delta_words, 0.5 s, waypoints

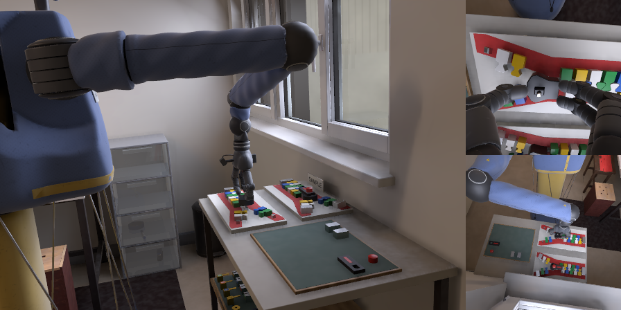R 10 467 1426, 0 100 0, -25 -1 97, 50, tips 0 -38 161, 15 35 160, -15 35 160. Camera 537, -2 21 98, 100 7 0

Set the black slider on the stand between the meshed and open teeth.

R right 1 down 14 cw 1 close 15t500507498i500495498m500494498
